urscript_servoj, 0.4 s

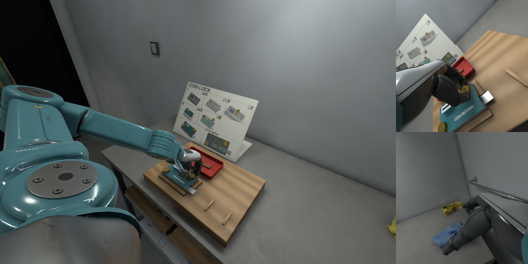R joints -3 26 29 140 61 -70 51, 425 -269 226, 36 77 -53, 92 -38 6, 96, tips 15 -12 123, 21 106 124, 4 106 125. L joints 77 103 -99 132 -145 45 -110, 360 444 85, 0 0 -100, -97 -26 0, 16, tips 15 -32 124, 24 -63 125, 6 -63 125. Torso joints 294. Base. Head 55 34. Camera 124 72 569, 48 68 -55, 82 -58 0
servoj([-0.0480, 0.4505, 0.5079, 2.4464, 1.0649, -1.2261, 0.8978]) # right
rq_move(0) # right
set_thumb([0.015, -0.012, 0.123]) # right
set_index([0.021, 0.106, 0.124]) # right
set_middle([0.004, 0.106, 0.125]) # right
servoj([1.3525, 1.7997, -1.7321, 2.3019, -2.5365, 0.7932, -1.9276]) # left
rq_move(211) # left
set_thumb([0.015, -0.032, 0.124]) # left
set_index([0.024, -0.063, 0.125]) # left
set_middle([0.006, -0.063, 0.125]) # left
set_torso([0.294])
set_base([0.000, 0.000, 0.0000])
set_head([0.9533, 0.5881])

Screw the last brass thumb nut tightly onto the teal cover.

servoj([1.3539, 1.7971, -1.7271, 2.2988, -2.5274, 0.7961, -1.9281]) # left
rq_move(251) # left
set_thumb([0.017, -0.048, 0.118]) # left
set_index([0.022, -0.054, 0.122]) # left
set_middle([0.006, -0.055, 0.122]) # left
set_head([0.9516, 0.5882])
